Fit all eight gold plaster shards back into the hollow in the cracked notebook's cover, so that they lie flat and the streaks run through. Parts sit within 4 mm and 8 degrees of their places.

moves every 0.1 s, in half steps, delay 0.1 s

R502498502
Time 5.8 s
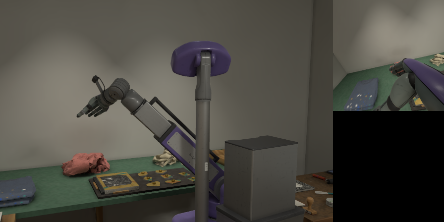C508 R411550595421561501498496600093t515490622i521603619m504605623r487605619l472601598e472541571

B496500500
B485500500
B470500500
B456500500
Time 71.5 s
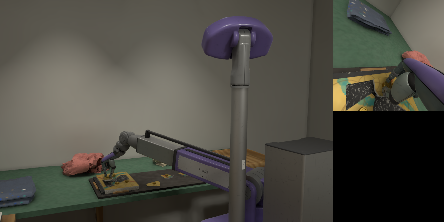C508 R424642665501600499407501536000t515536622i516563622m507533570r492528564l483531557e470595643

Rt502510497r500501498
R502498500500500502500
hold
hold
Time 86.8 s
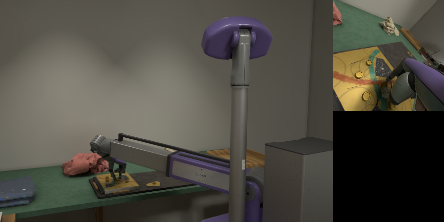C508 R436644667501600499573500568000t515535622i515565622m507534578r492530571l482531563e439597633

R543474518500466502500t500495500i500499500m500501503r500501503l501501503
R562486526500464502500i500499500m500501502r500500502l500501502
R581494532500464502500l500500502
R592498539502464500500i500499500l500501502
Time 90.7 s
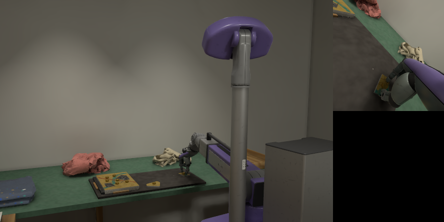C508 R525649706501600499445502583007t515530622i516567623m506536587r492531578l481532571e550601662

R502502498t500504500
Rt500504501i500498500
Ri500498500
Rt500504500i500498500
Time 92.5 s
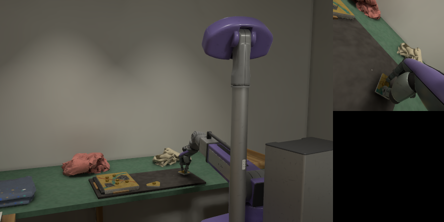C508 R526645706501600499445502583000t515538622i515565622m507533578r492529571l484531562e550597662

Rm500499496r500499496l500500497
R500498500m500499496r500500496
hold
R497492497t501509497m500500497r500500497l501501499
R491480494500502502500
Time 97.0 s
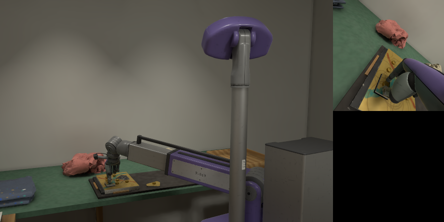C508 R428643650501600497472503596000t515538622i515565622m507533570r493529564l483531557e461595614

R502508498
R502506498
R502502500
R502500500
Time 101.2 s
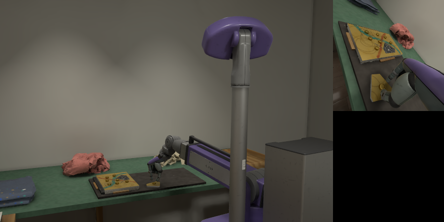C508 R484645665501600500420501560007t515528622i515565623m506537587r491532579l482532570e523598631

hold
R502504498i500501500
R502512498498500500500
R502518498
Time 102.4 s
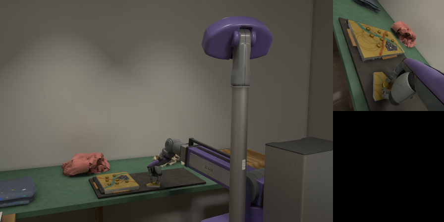C508 R484649664501600499420502560002t515533622i516564622m506537587r491532579l482532571e523601631

Rt500504500
Rt500504500i499506501
Rt500501499i499499500
Rt501506498i501492499m500499498r500499497l501500498
Rt501509496i501488498m500498496r500499496l502499496
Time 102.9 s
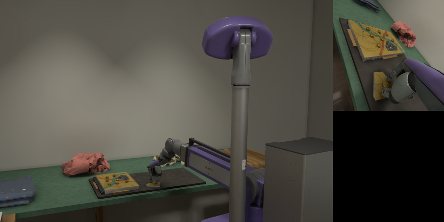C508 R484649664502600499420502560001t515535622i515567623m506537587r491532578l482532570e523601631

Rm500498496r500499496
Rt501509497m500498496r500499496l502499496
R502496500m500498496r500499496l502499496
R502492500m500498496r500499496
R502482500m500499496r500499496l501499496
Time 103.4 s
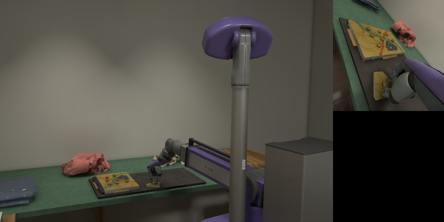C508 R484649664501600499420502560000t515537621i515565622m506534582r492530574l484530565e523601631

R502470500m500499496r500499496
R500470500m500499496r500499496l500500497
Rm500499496r500499496
R502494498m500499496r500499496
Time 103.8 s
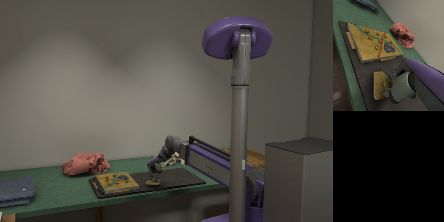C508 R484645664501600499420502560000t515537621i515565622m506533577r492529570l484529561e523598631

Rm500499496r500499496l500501499
hold
R500496500500502500500m500500497r500500497l500501499
R498486502500510500500
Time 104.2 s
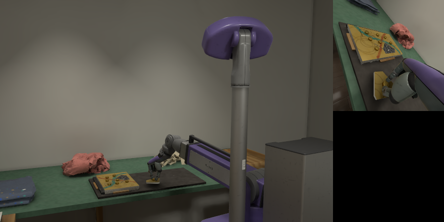C508 R484644664501600499420502560000t515537621i515565622m507532573r492528566l483530558e523598631

R495476503500518500500
R491468504500528500500m500500498r500501498l501500499
R485468505500536500500
R478478507500540500500
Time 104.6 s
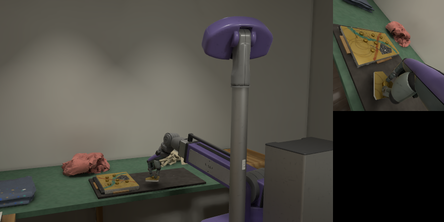C508 R483640665501600498429502570000t515537621i515565622m507532571r492528565l483531557e519593629

R475490509502540500500
R469498512502540500500
R467498511502540500500
R462498512500540500500
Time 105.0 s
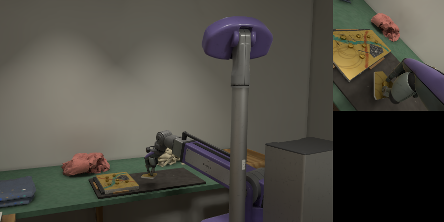C508 R478638667501600498447502585000t515537621i515565622m507532570r492529565l483531556e512593628

R462498512500540500500
R462498514500540500500
R464498515500540500500
R464498513500540500500
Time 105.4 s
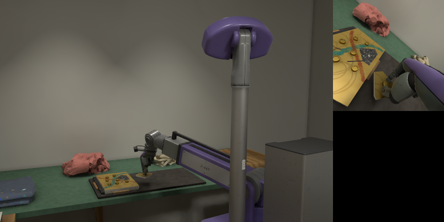C508 R470638669500600498475502597000t515537621i515565622m507532570r492529565l483531556e497592628

R464500513502540500500
R462498512502540500500
R462498514500540500500
R462496514500540500500
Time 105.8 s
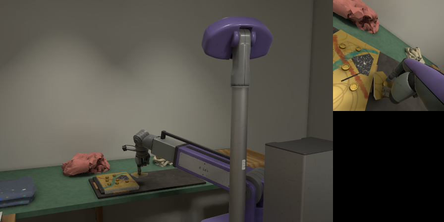C508 R464639672500600498498502600000t515537621i515565622m507532570r492529565l483531556e487592629

R464498515500540500500
R464498513500540500500
R464498513500540500500
R462498512500540500500
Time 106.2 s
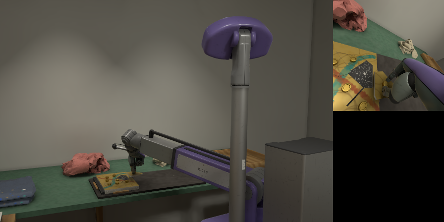C508 R455639675499600498528502596000t515537621i515565622m507532570r492529565l483531556e470592634

R462498514500540500500
R462498514500540500500
R464498515500540500500
R469496512500540500500
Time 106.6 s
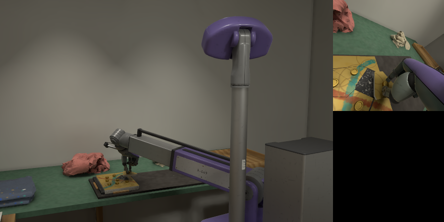C508 R447639677499600499553502585000t515537621i515565622m507532570r492529565l483531556e456591639

R471498510500540500500
R478502507500540500500
R485510505500538500500
R493516503500530500500
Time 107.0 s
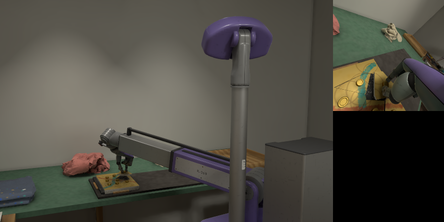C508 R442639679498600499574502568000t515537621i515565622m507532570r492529565l483531556e445592645

R498520502500522500500
R500516500
hold
hold
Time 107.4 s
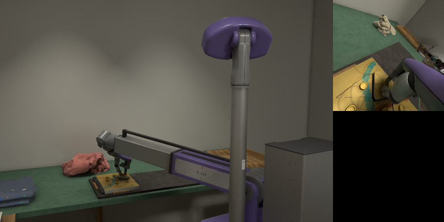C508 R441643680498600500582502558000t515537621i515565622m507532570r492529565l483531556e442595647

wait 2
R502498498
R502500498
R502504498500502502500
R502506500
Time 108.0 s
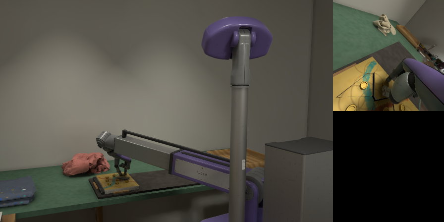C508 R441643680498600499582502558000t515537621i515565622m507532570r492529565l483531556e442595647

R502508500
R502506498
R502504498
hold
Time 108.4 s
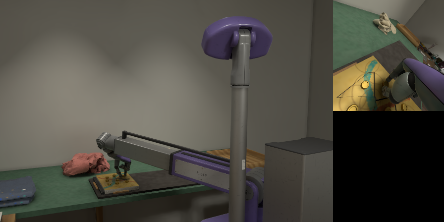C508 R441645680498600499582502557000t515537621i515565622m507532570r492529565l483531556e442596647

hold
hold
R502500498t500504499i501496500
R502502498t501500500i500499500r500500501
Rt500499500i500501500r500500501
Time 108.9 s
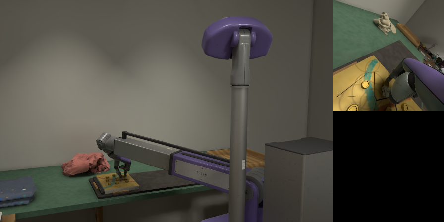C508 R441646680498600499582502557000t515537622i516566623m507532570r492529565l483531556e442597647

R502498500t500499500r500500499
Rt500499500i500501500r500500499
Rt500499500i500501500
Rt500497500i500503500
Rt500498500i500502500
Rt500496500i500502500m500500504r500500503l500500502
Rt500494500m500501506r499501507l499500508
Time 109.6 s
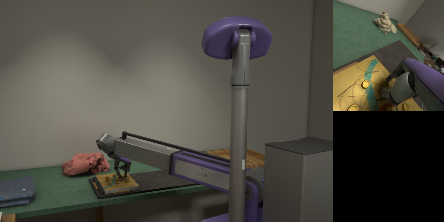C508 R441646680498600499582502557002t515534622i515569623m507532570r493529565l484531556e442597647

Rt500494500m500503512r499501505l499500507
R502490498m500503508r499500503l499501510
R502476498i500499500m500501505r500501503
R506458499505500503500m500501503r500501503
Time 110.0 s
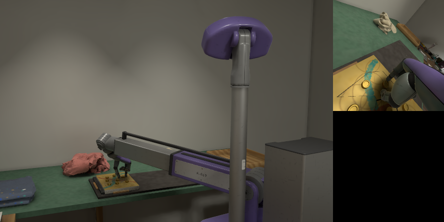C508 R441646680498600499582502557009t515528622i515569623m507534580r492529571l482530564e442597647

R512444501510500508500m500501503r500501503l500502505
R522434503517502514500t500495500i499504500r499501503l501501502
R535432508523504517500t500491500i499508500m499501505r499501503l501501502
R548430513526504520500t500489500i500511500m499501503
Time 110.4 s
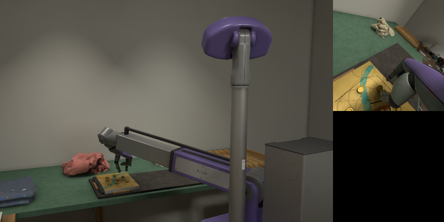C508 R443635680492599507582503557013t515525622i515570623m507535583r492531576l482532569e448587643

R560430515528504521500t500488500i500511500l500501501
R569432520528504523500t500488500i500511499m500500501
R577434523528506523500t500488500i500511499
R583440524530506521500t500488500i500511498l501500501
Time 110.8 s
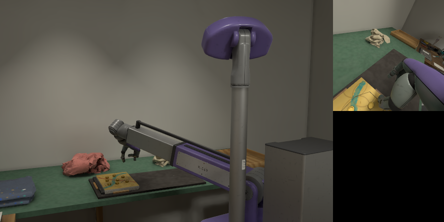C508 R452623684480595523583504555031t515513622i515582623m506536586r491532578l481532570e461581639

R584454527530504521500t500488500i500511498
R585474525530504521500t500488500i500511498
R586490527528504521500t500489500i500511497
R581498524528506521500t500491500
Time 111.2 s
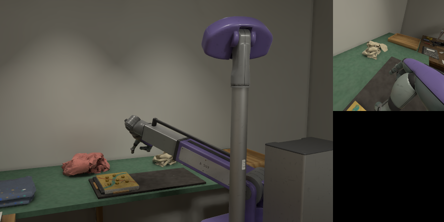C508 R469614690466584543584506554055t515497622i515597620m506536587r491532578l482532571e485579635

R574502525528506521500
R562502518530504521500
R546504512530504521500
R532502505527504518500
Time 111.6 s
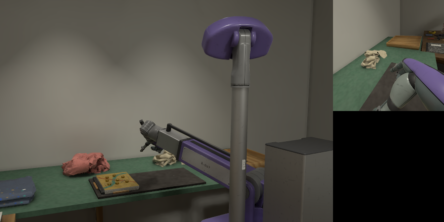C508 R482614695457569559585508553065t515490622i515603619m506536587r491532578l482532571e500587631

R520500504519504515500
R512500503512502509500
hold
hold
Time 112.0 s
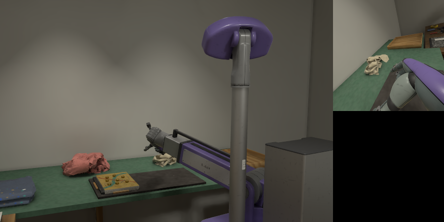C508 R485614696453558567585509552065t515490622i515603619m506536587r491532578l482532571e503590629

hold
hold
hold
hold
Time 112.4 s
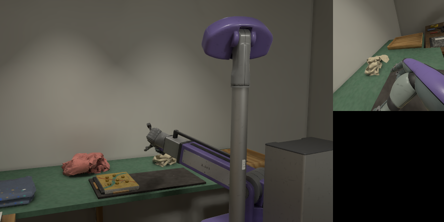C508 R485614696453557567585509552065t515490622i515603619m506536587r491532578l482532571e503591629

hold
hold
hold
hold
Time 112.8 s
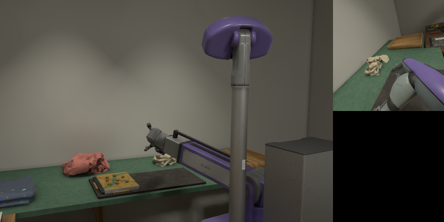C508 R485614696453557567585509552065t515490622i515603619m506536587r491532578l482532571e503591629

done
